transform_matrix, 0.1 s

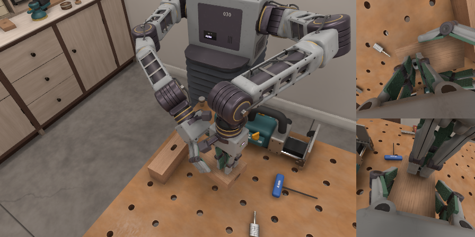R 692 295 117, 18 75 -63, 97 -23 0, 90. L 700 336 139, -2 2 -100, -20 -98 -1, 13. Camera 1087 494 741, -55 -45 -71, -55 83 -9
right matrix: 0.142 0.974 0.177 0.692 0.618 -0.227 0.753 0.295 0.773 0.003 -0.634 0.117; gripper: 0.090
left matrix: 0.979 -0.202 -0.025 0.700 -0.202 -0.979 0.019 0.336 -0.028 -0.014 -1.000 0.139; gripper: 0.013

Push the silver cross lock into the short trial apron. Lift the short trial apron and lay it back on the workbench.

right matrix: 0.142 0.974 0.177 0.692 0.617 -0.227 0.753 0.295 0.774 0.003 -0.633 0.118; gripper: 0.081
left matrix: 0.979 -0.202 -0.025 0.700 -0.201 -0.979 0.019 0.336 -0.028 -0.014 -1.000 0.139; gripper: 0.026
